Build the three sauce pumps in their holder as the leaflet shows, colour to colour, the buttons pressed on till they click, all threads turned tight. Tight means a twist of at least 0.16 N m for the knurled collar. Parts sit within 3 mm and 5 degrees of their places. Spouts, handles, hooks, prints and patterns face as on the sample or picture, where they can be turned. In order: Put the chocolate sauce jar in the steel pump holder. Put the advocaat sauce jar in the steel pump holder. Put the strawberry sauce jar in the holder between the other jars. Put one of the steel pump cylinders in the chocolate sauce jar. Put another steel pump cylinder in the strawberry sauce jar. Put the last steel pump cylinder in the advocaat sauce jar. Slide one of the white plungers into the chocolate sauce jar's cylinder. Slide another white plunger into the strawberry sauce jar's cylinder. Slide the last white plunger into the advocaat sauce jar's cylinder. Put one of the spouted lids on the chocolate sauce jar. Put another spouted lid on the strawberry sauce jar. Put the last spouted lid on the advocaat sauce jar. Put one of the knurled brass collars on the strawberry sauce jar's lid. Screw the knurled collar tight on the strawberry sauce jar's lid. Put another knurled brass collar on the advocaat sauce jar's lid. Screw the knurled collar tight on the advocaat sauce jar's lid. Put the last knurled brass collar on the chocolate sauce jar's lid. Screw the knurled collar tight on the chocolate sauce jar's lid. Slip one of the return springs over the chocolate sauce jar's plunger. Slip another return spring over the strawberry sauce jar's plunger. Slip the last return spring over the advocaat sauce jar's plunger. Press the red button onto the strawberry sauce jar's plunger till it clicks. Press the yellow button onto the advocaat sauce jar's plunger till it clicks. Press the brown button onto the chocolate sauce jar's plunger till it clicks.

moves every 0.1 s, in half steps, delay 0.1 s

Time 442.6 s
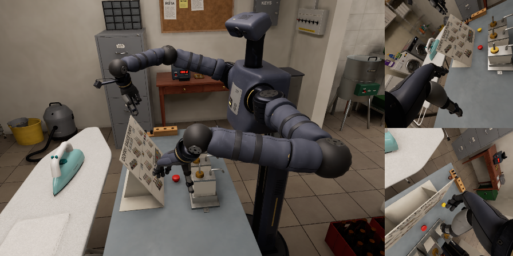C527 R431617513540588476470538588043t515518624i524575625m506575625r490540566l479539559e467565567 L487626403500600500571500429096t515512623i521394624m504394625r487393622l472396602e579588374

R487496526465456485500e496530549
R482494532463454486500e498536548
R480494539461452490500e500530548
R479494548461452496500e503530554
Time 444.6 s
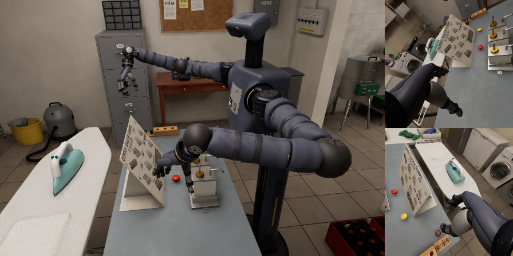C527 R411616586535593491433519429043t515518624i524575625m506575625r490540566l479539559e482592619 L487626403500600500571500429096t515512623i521394624m504394625r487393622l472396602e579588374

R497500569501482527500
R499500562503482526500
R500498557503484523500
R502498550504488520500
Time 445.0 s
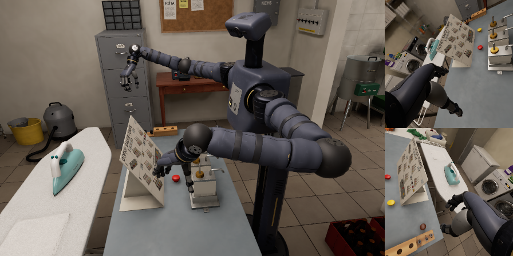C527 R410617602516599496441506419043t515518624i524575625m506575625r490540566l479539559e488593625 L487626403500600500571500429096t515512623i521394624m504394625r487393622l472396602e579588374

R500498541504490517500
R501498533503492513500
R502498524502494509500
R500498516502496506500
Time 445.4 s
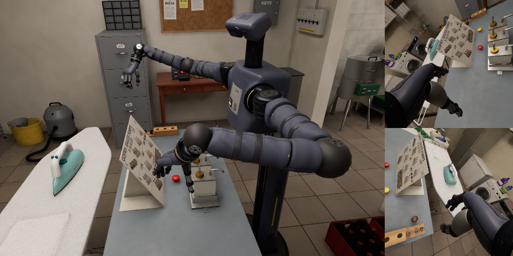C527 R409616611503600499447500415043t515518624i524575625m506575625r490540566l479539559e491593628 L487626403500600500571500429096t515512623i521394624m504394625r487393622l472396602e579588374

hold
hold
R500500500
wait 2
R502516499t500505500i500496500m500495500
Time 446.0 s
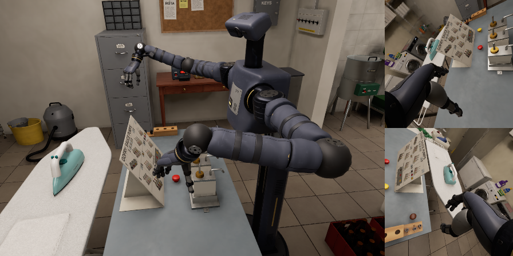C527 R409616614500600500449500414043t515518624i524575625m506575625r490540566l479539559e492593629 L487626403500600500571500429096t515512623i521394624m504394625r487393622l472396602e579588374

R502538499
R501572502t500505500i500496500m500495500
R500598503t500504500i500496500m500496500
R501616502t500504500i500496500
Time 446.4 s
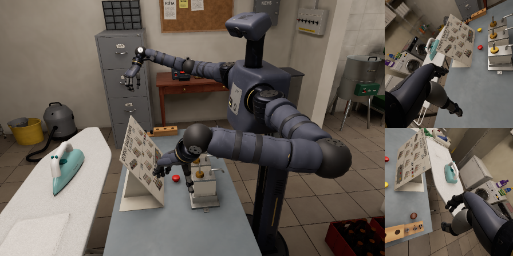C527 R409624613500600500449500414034t515522624i524571625m506570625r490540566l479539559e493597630 L487626403500600500571500429096t515512623i521394624m504394625r487393622l472396602e579588374

R500620500501500502500t501509498i500496499m500496499r500500499l500500499
R500620500t500502500i500499500m501499500r499500500l501500500
R502620499t501509498i499496499m500495499r500501499l500500499
R502620499t500497501i500500501m500501501r500500501l500500501
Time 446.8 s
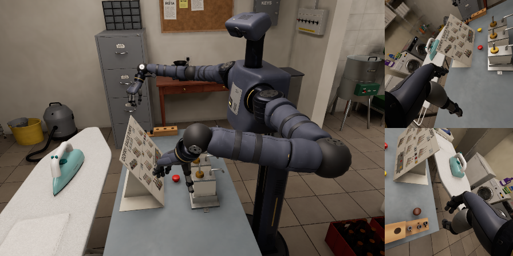C527 R409650614500600500449500414023t515529623i524567625m506566625r490540566l479539559e496606631 L487626403500600500571500429096t515512623i521394624m504394625r487393622l472396602e579588374

R500620500
R500616500
R500608500
R500580500
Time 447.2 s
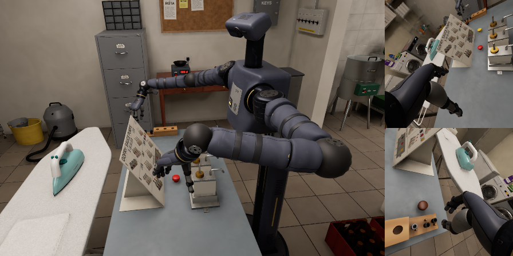C527 R409676614500600500449500414025t515527624i524567626m506567625r490540566l478539560e495616626 L487626403500600500571500429096t515512623i521394624m504394625r487393622l472396602e579588374

R502550499
R502522499
hold
hold
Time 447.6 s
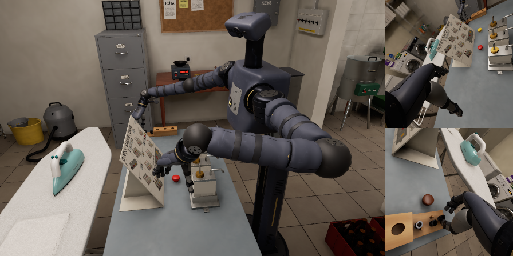C527 R409689614500600500449500414026t515526624i524567626m506567626r490540567l478539560e493622621 L487626403500600500571500429096t515512623i521394624m504394625r487393622l472396602e579588374

hold
R498512501
R498524501
R497528500
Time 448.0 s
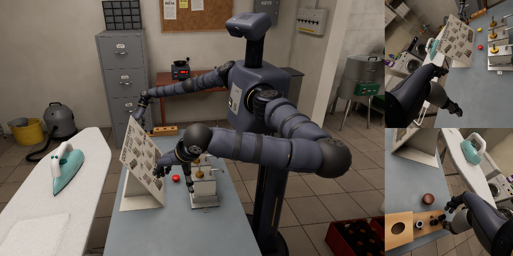C527 R409691614500600500449500414026t515526624i524567626m506567626r490540567l478539560e493622621 L487626403500600500571500429096t515512623i521394624m504394625r487393622l472396602e579588374

R498526501
R500520500
R500514500
hold
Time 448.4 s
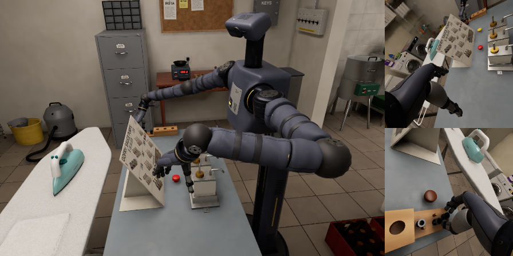C527 R409696614500600500449500414026t515526624i524567626m506567626r490540567l478539560e491624617 L487626403500600500571500429096t515512623i521394624m504394625r487393622l472396602e579588374

hold
hold
Rt500505500i500494500m500495500
hold
Rt500505500i500494500m500494500
